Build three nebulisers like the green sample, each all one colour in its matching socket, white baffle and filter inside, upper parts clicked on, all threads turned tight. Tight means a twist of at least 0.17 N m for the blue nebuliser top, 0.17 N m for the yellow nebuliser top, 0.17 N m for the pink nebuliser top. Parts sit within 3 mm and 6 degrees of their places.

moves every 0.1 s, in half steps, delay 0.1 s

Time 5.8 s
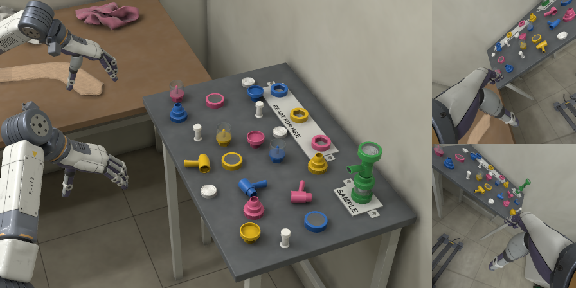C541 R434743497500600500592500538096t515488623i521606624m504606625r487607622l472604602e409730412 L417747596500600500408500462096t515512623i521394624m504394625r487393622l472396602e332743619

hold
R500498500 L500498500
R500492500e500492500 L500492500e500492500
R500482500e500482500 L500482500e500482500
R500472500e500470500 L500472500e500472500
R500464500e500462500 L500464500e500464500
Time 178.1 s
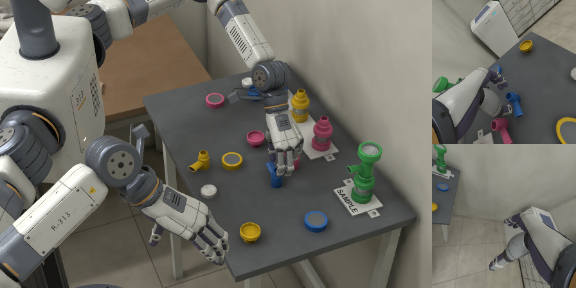C541 R487715433500600500599500487096t515488623i521606624m504606625r487607622l472604602e404696385 L536777550500600500466500594042t515482624i524425625m507424626r490460566l479461560e489694635

L499520502
L497526501t500495500i500504500m500506499
L497524501t500496500i500504500m500505500
L500514500t500497500i500504500m500504500
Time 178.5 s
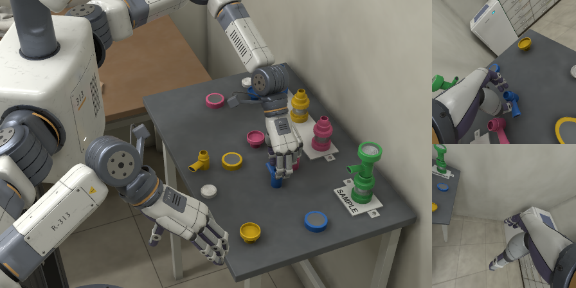C541 R487715433500600500599500487096t515488623i521606624m504606625r487607622l472604602e404696385 L535781551500600500466500594032t515477624i524429625m507431625r490460566l479461560e489696635

L500506500t500497500i500504500m500504500
Lt500496500i500504500m500504500
L500498500t500496500i500504500m500504500
L500486500t500496500i500504500m500504500
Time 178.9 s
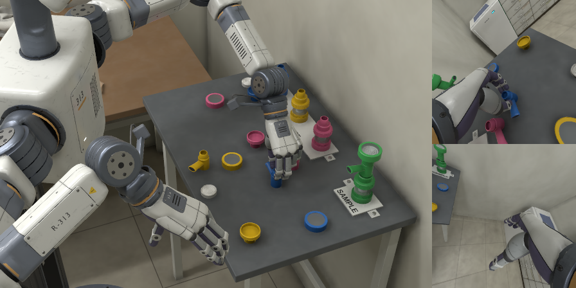C541 R487715433500600500599500487096t515488623i521606624m504606625r487607622l472604602e404696385 L535782551500600500466500594022t515473624i524434625m507436625r490460566l479461560e489697634

L501470505t500496500i500504500m500505500e494482506
Re502504501 L502452529500492500500t500501500i500505500m500502500
L504444558500482500500i500505500m500499500
L504446585500464500500i500505500
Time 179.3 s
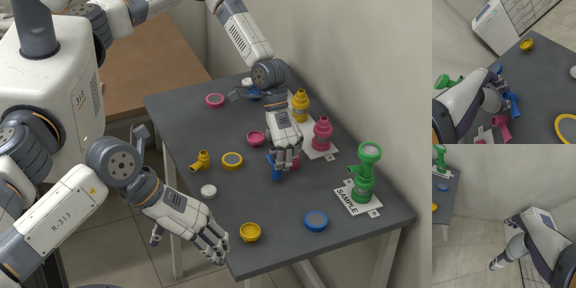C541 R488715433500600500599500487096t515488623i521606624m504606625r487607622l472604602e404696385 L536776554500600500463500593018t515472625i524439625m507439626r490460566l479461560e488694637

L508452603500450500500i500503500e421486570
L507464612500442500500t500493499i499501499m500503499r500500499e414506570
L509468613500440500500t501488497i499502498m499506498r500500497l500499498e413518563
L512470613500440500500t501485496i499505498m499507497l501500497e420514551
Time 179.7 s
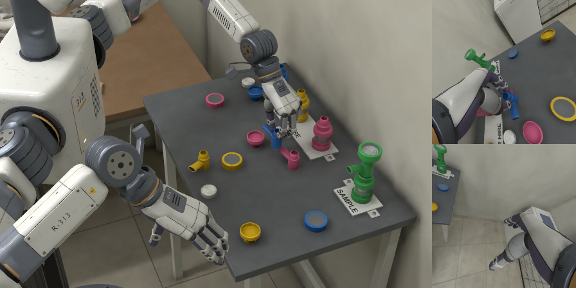C541 R487715433500600500599500487096t515488623i521606624m504606625r487607622l472604602e405697384 L537766577500600500430500572016t515471624i524441625m506439625r490460565l479461559e468693653

L510470612502438501500t501486496i499507498m499507498r500500497l501499497
L510470612502438501500r500500497l501499497
L509470613500438500500r500500497
L509470613500440500500t501488497r500500497l500500498
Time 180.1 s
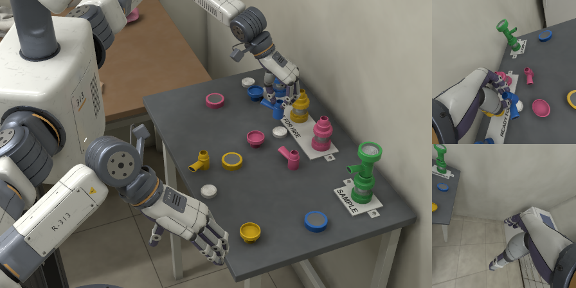C541 R487715433500600500599500487096t515488623i521606624m504606625r487607622l472604602e404696385 L539761597500600500409500541014t515470624i524441625m506440625r490460562l479460556e457695659

L509470613502440501500t501487496m500506497r500500497l500500498
L510468616502438501500l500500498
L509470613502438501500r500499497l500499498
L509472613500440500500l500499498
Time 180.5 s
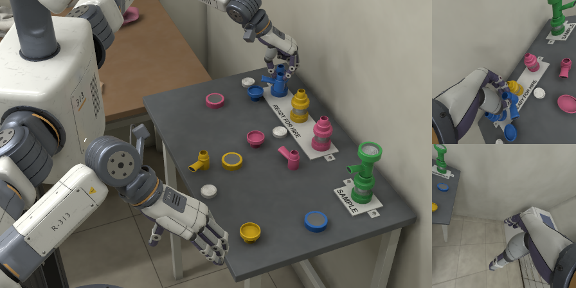C541 R487715433500600500599500487096t515488623i521606624m504606625r487607622l472604602e404696385 L541754622500600500400500495014t515470624i524441625m506440625r490460558l479460553e445698663

L509476613500442500500
L509490604502454501500
L507506592502468501500r500499499l500499499
L505520560502484501500
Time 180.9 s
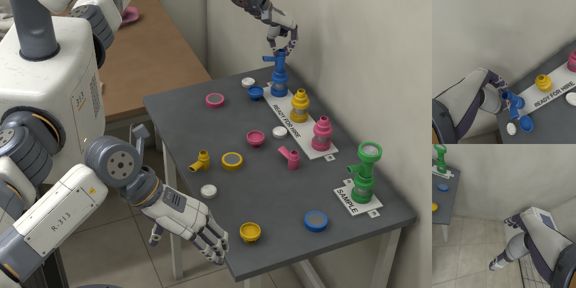C541 R487715433500600500599500487096t515488623i521606624m504606625r487607622l472604602e404696385 L543752643500600499407500464014t515470624i524441625m506440625r490459557l478459551e442699664

L503526532t501492498i499505498m500504498r499499499
L500520507r499498499
L500508500501500498500t501491498
hold
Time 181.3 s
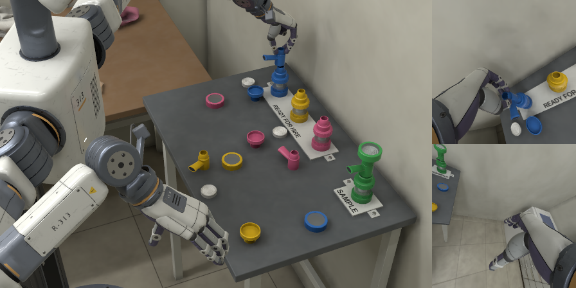C541 R487715433500600500599500487096t515488623i521606624m504606625r487607622l472604602e405696384 L543755647500600500408500461015t515470624i524441625m506440625r490457556l478458551e441700664

hold
hold
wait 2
L501500498500498500500
L503500499501496498500
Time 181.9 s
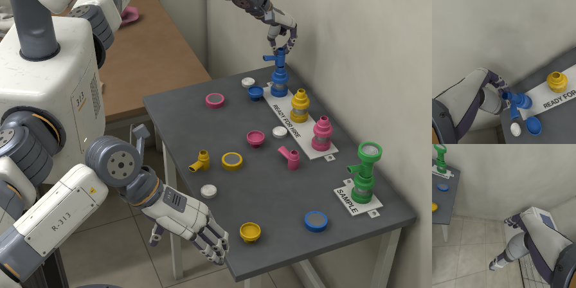C541 R487715433500600500599500487096t515488623i521606624m504606625r487607622l472604602e405696385 L543755647500600500408500461015t515470624i524441625m506440625r490457556l478458551e441700664

L504502498501494498500
L504502498503494499500
L503504499
L500508500
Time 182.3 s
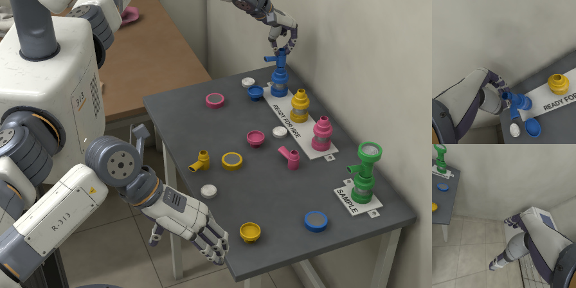C541 R487715433500600500599500487096t515488623i521606624m504606625r487607622l472604602e405696385 L544756647501600501409501458015t515470624i524441625m506440625r490457556l478458551e442699664

L500512500
L500512500
L500512500
L500512500
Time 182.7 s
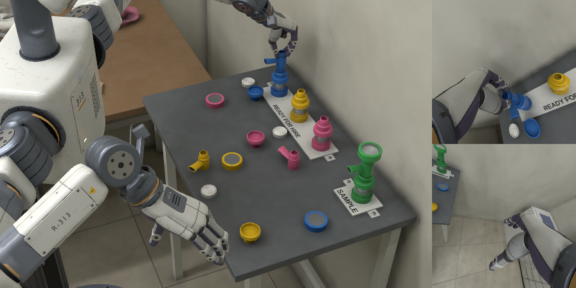C541 R487715433500600500599500487096t515488623i521606624m504606625r487607622l472604602e405696385 L544758647501600501410501457015t515470624i524441625m506440625r490457556l478458551e443699664

L500510500
hold
L500500500t501487496i499506498m500505498
hold
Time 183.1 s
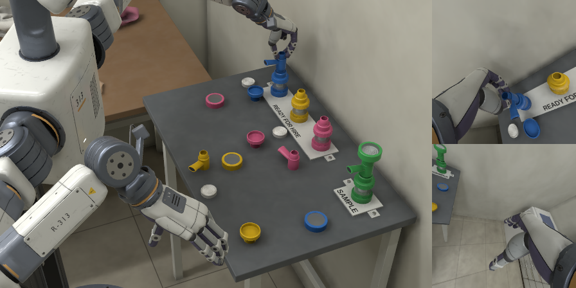C541 R487715433500600500599500487096t515488623i521606624m504606625r487607622l472604602e405696384 L544759647501600502409502458014t515470624i524442625m506440624r490457556l478458551e443700664

hold
hold
hold
hold
